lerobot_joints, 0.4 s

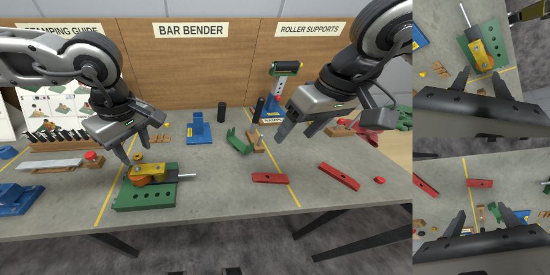R joints 112 64 -89 127 -78 95 -127, 361 -230 197, 17 3 -98, -17 99 0, 74. L joints 118 43 -105 121 -76 88 -50, 365 159 155, 6 9 -99, -82 57 0, 50. Torso joints 392. Base. Head -3 42. Camera 123 -4 412, 74 -4 -67, -5 -100 0
{"right_j1.pos": 112.1, "right_j2.pos": 64.4, "right_j3.pos": -89.1, "right_j4.pos": 126.7, "right_j5.pos": -77.8, "right_j6.pos": 94.7, "right_j7.pos": -126.7, "right_grip.pos": 67, "left_j1.pos": 117.5, "left_j2.pos": 43.2, "left_j3.pos": -105.0, "left_j4.pos": 121.4, "left_j5.pos": -75.7, "left_j6.pos": 87.6, "left_j7.pos": -49.9, "left_grip.pos": 46, "t1.pos": 392.0, "forward.pos": 0.0, "left.pos": 0.0, "turn_left.pos": 0.0, "pan.pos": -3.1, "tilt.pos": 42.0}

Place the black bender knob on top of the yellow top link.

{"right_j1.pos": 112.1, "right_j2.pos": 64.4, "right_j3.pos": -89.1, "right_j4.pos": 126.7, "right_j5.pos": -77.8, "right_j6.pos": 94.7, "right_j7.pos": -126.7, "right_grip.pos": 67, "left_j1.pos": 118.5, "left_j2.pos": 45.4, "left_j3.pos": -102.3, "left_j4.pos": 123.1, "left_j5.pos": -76.8, "left_j6.pos": 89.8, "left_j7.pos": -65.9, "left_grip.pos": 46, "t1.pos": 392.0, "forward.pos": 0.0, "left.pos": 0.0, "turn_left.pos": 0.0, "pan.pos": -3.1, "tilt.pos": 42.0}
